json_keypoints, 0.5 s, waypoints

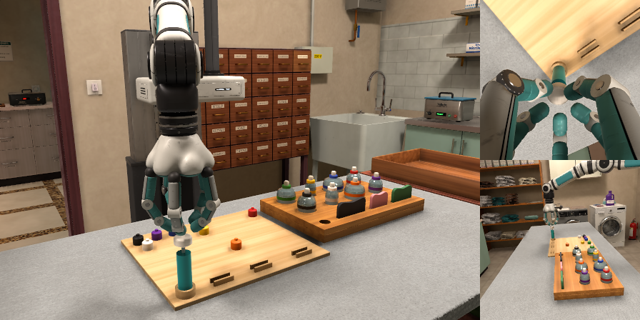R 777 -204 138, -1 0 -100, 99 12 -1, 30, tips 0 -27 145, 20 -7 143, 12 17 144, -12 17 144, -20 -7 144. Base. Camera 1358 -375 382, -88 42 -23, 43 90 -1
{"arm": {"points": [778.0, -203.9, 257.9, 752.3, -206.5, 138.1, 802.1, -200.6, 137.8], "thumb": [0.0, -26.9, 144.8], "index": [20.3, -6.7, 143.5], "middle": [12.4, 17.4, 143.9], "ring": [-12.3, 16.9, 143.8], "little": [-19.9, -6.9, 143.7]}, "base": [0.0, 0.0, 0.000]}

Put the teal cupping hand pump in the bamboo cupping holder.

{"arm": {"points": [778.4, -206.4, 256.6, 748.2, -210.2, 136.7, 807.9, -203.2, 136.5], "thumb": [0.0, -28.0, 146.1], "index": [26.7, -9.2, 146.1], "middle": [16.3, 22.8, 146.5], "ring": [-16.7, 22.9, 146.4], "little": [-27.1, -8.4, 146.4]}, "base": [-0.1, 0.0, 0.000]}
